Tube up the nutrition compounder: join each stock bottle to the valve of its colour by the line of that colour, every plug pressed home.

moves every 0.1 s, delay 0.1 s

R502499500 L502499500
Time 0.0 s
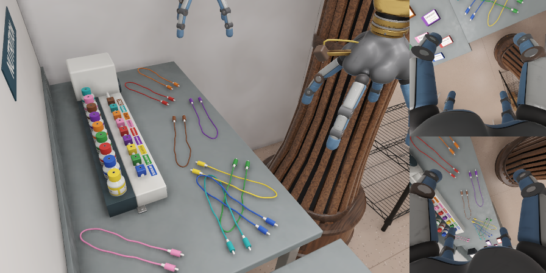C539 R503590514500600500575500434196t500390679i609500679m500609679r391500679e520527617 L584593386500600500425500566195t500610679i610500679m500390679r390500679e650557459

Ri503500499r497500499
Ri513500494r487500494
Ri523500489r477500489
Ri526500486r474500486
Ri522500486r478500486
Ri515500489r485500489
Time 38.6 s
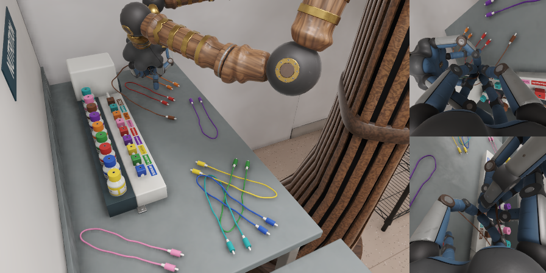C539 R457630499501564423400500499006t500487661i630499671m500513660r374500673e557561571 L457621495495579562577543452009t500514679i514500680m500485679r485500679e551572397

Lt500501499i498500499m500506499r506500500
Lm501508500r502500499
Lt500499500i496500498m501508501r503499499
Lt500494497i487500494m500510494r510499494
Lm500509492
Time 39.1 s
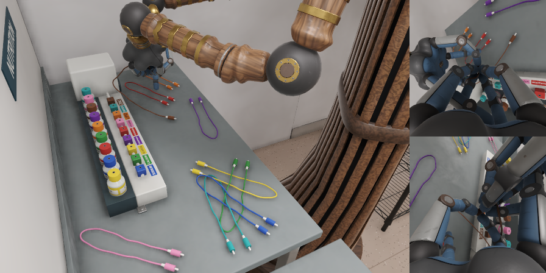C539 R457630499501564423400500499006t500487661i630499671m500513660r374500673e557561571 L457621495495579562577543452004t500514679i512500680m500491682r488501680e551572397

Lt500492496i487499494m500509491r511500494
Li487500493m501510492r512500494
Lt500492496i486500492m501512492r513500493
Lt500492495i485500491m501513492r514500492
Lt500491495i484501490m501514491r515500491
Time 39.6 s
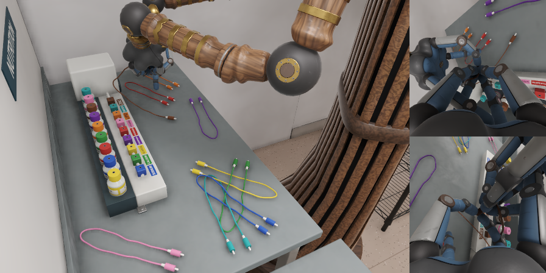C539 R457630499501564423400500499006t500487660i630499671m500513661r374500673e557561571 L457621495495578562577543452002t500513679i509499680m499492679r489500679e551572397

Lt500490495i482501490m501515491r516500491
Rt500515488m500476479r495500496 L502499500t500489494i481501489m501517490r517500490
Rt500508493i505501496m500486488 Li480501488m501518489r518500489
Rt500496499i510501493m500502498r487500490 Lt500488493i479501487m501519488r520501488
Rt500491502m500510502r478500483 Lt500487492i478501486m501520487r521500487
Rt500490503i509500493m500511503 Lt500486492i477501485m501521486r522500486
Ri507500494m500510504r486500489 Lt500485491i476501484m501522485r523500485
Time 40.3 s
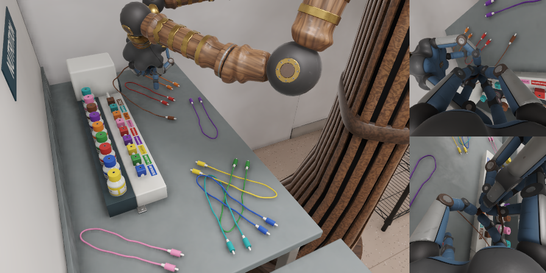C539 R457630498501564423400500499012t500483660i634500667m500515660r367500669e557561571 L457621495495579562577543452001t500512679i509499680m499492679r489500679e551572397

Rt500498501i508500494m500504502 Li475501483m501523484r524500484
Ri509500492m500501500 Lt500484490i474501482m501524483r525500483
Ri510499492 Li473501481m501525482r526500482
Ri508499493 Lt500483489i472501481m501526482r527500482
Ri511499490 Lt500482489i471501480m501527481r528500481
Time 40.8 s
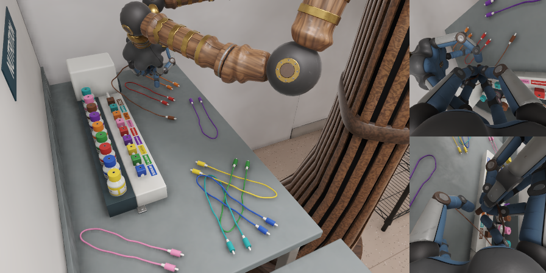C539 R457630499501564424400500499027t500477663i637500665m500523663r354500657e557561571 L457621494495579562577543452001t500512679i508499680m499492679r490500679e551572397

R502499501i512500489 L501500501500500500500t500481488i470501479m501528480r529500480
R502501503i515500486 Li469501478m501529479r530500479
R501503508i516500485 L502500501
R501503516500500500500
R501503529503500500500i511499489
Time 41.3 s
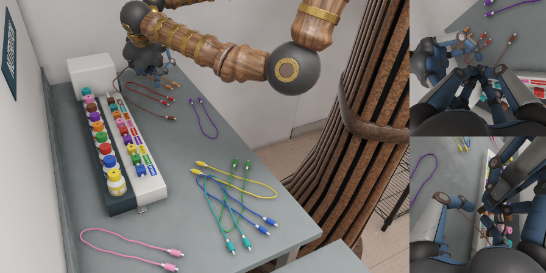C539 R457631500501565424400500499027t500477663i645500658m500523663r354500657e557561572 L457621494495579561577542452000t500512679i508499679m499492679r490500679e550572397

R501502541506500500500i508499491
R501500551510500500500i498500502
R501499552512500500500i493501507e499491522
R502498543510500500500i494501507
R501498530507500500500i498500502
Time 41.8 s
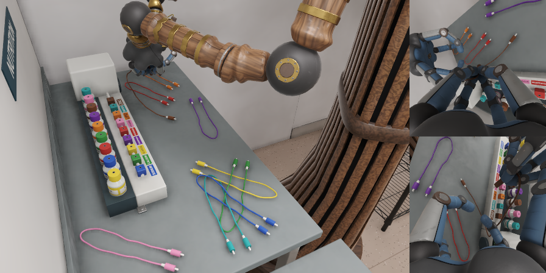C539 R457632523500574433400500499027t500477663i648500655m500523663r354500657e559559580 L457621495495579561577543452000t500512679i508499679m499492679r490500679e551572397

R501499515
R501499504502499500500
hold
hold
hold
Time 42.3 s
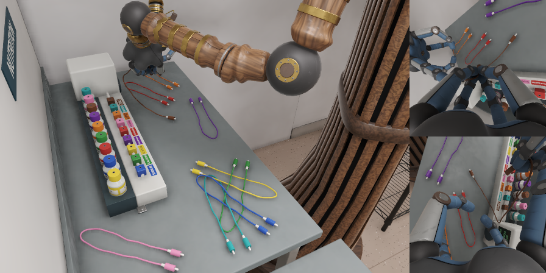C539 R456632531501579438400500499027t500477663i646500657m500523663r354500657e559558583 L457621495495579561577543452000t500512679i508499679m499492679r490500679e551572397

hold
hold
hold
hold
hold
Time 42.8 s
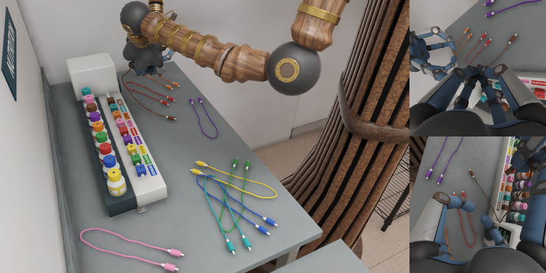C539 R457632531501579439400500498027t500477663i646500657m500523663r354500657e559558583 L457621495495579561577543452000t500512679i508499679m499492679r490500679e551572397

hold
hold
R501500503502506500500
R500502508505514499500 L501499500
R500503513508525498500 L499499501499500500500
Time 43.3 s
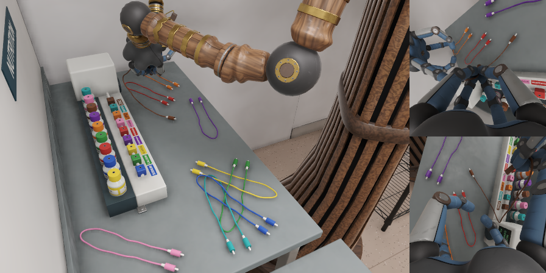C539 R456633532499580440400500502027t500477663i646500657m500523663r354500657e560559583 L457621495495579561577543452000t500512679i508499679m499492679r490500679e551572397

R499504518511534497500 L496500503497499500500
R498504519512536496500 L489503507493499500500e465485493
R497504519511536494500 L480505512490499499500e450477495
R495505517510534494500 L473505514489498499500e445475506
R495505515508529494500e500505484 L470506515487498500500e446475515
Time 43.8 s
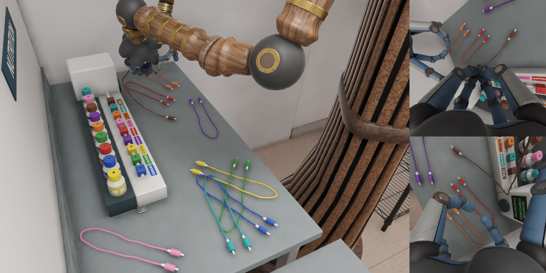C539 R454635542476590463418502557027t500477663i646500657m500523663r354500657e575568577 L452622497495584554578537449000t500512679i508499679m499492679r490500679e538566396

R497504514507525493500e494503486 L470506515486498500500e447473521
R498503513506524493500e490499492 L470505515486498500500e449472527
R498502514505526493500e485495498 L469507511486497500500e452469533
R497503517505531491500 L464510504485497500500
R496504519504534489500 L461513499484497500500
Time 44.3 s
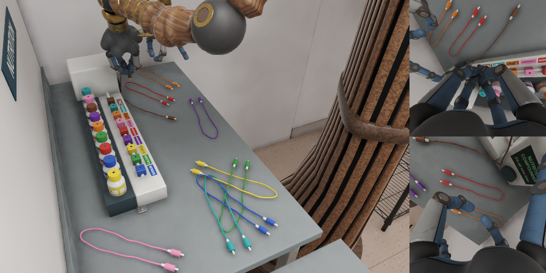C539 R451638550476596487457502590027t500477663i646500657m500523663r354500657e573569571 L434627504495595530580521444000t500512679i508499679m499492679r490500679e510551408

R494505520503536488500 L464515495486498500500
R493506522501538487500 L470516491490499500500
R495504519500533488500 L481513490494499501500
R498501513500524492500 L493508494
R500499506500513496500 L501503497
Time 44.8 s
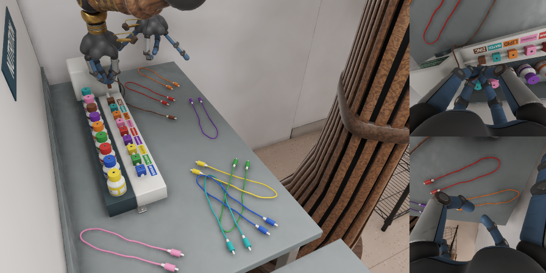C539 R449642562496600500522501598027t500477663i646500657m500523663r354500657e556561571 L416636501497600509582508444000t500512679i508499679m499492679r490500679e495538427

R502499502500505499500e489492504
L503499498
hold
hold
hold
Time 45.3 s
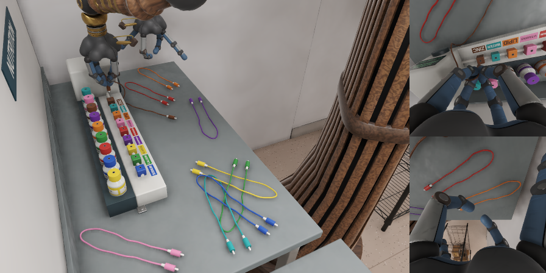C539 R449642564500600500534500594027t500477663i646500657m500523663r354500657e553558571 L416637501495600509582509444000t500512679i508499679m499492679r490500679e496538427

hold
hold
hold
R502499499 L502498498
R502499499
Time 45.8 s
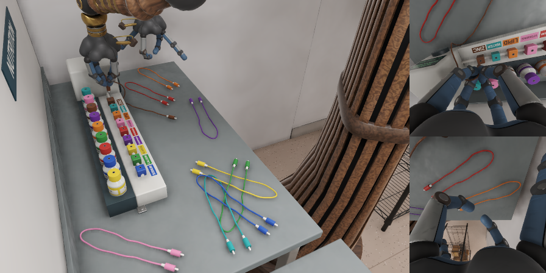C539 R448642564500600500534500594027t500477663i646500657m500523663r354500657e553558571 L416637501495600509582509444000t500512679i508499679m499492679r490500679e496538427

hold
hold
hold
L502502499
L502506499
L501510499
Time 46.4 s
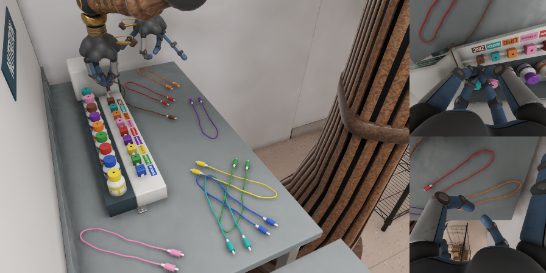C539 R448642564500600500534500594027t500477663i646500657m500523663r354500657e553559571 L416637500495600508582509444000t500512679i508499679m499492679r490500679e496538427

L501511500500500500500
L502510499
L502509499
L502508499
L502507499
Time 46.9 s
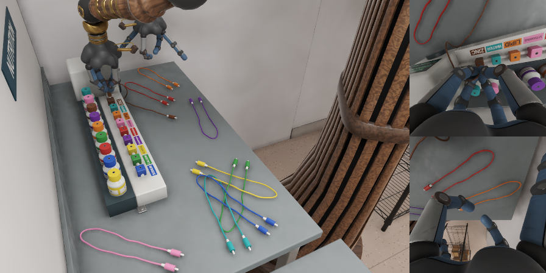C539 R448642564500600500534500594027t500477663i646500657m500523663r354500657e553559571 L416643500496600508582508444000t500512679i508499679m499492679r490500679e496539431

L502508500
L502509500
L503508499
L503508499
L502505499
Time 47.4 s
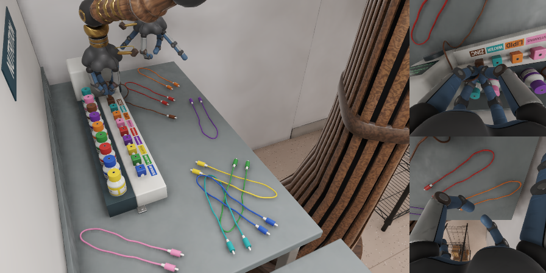C539 R449642564500600500534500594027t500477663i646500657m500523663r354500657e553558571 L416646500495600508582508444000t500512679i508499679m499492679r490500679e496539434

hold
hold
L502504499
L502503499i470501478
L502502499t500488491i480501485m501519486r520500486
L502501499t500501497i500501495m501499495r501500495
